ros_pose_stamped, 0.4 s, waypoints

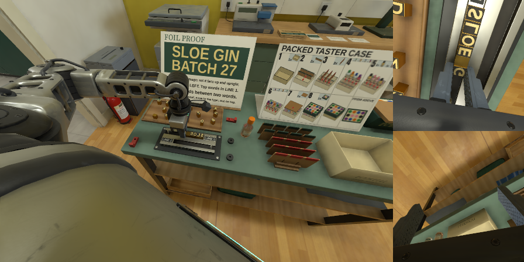R 286 -339 256, 0 0 -100, 0 100 0, 110. L 347 249 38, 0 0 -100, -94 -35 0, 18. Base. Head 31 52. Camera 104 39 453, 53 32 -79, 52 -85 0
right_pose: {position: {x: 0.2855, y: -0.3391, z: 0.2561}, orientation: {x: 0.000, y: 1.000, z: 0.000, w: 0.000}}
right_gripper: {position: 0.1100}
left_pose: {position: {x: 0.3471, y: 0.2490, z: 0.0384}, orientation: {x: 0.822, y: -0.570, z: 0.000, w: 0.001}}
left_gripper: {position: 0.0175}
base: {forward: 0.0000, left: 0.0000, turn_left: 0.000}
head: {pan: 0.550, tilt: 0.907}

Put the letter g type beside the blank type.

right_pose: {position: {x: 0.2859, y: -0.3390, z: 0.2559}, orientation: {x: 0.000, y: 1.000, z: 0.000, w: 0.000}}
left_pose: {position: {x: 0.3477, y: 0.2481, z: 0.0384}, orientation: {x: 0.822, y: -0.570, z: 0.000, w: 0.001}}
left_gripper: {position: 0.0325}
head: {pan: 0.549, tilt: 0.907}
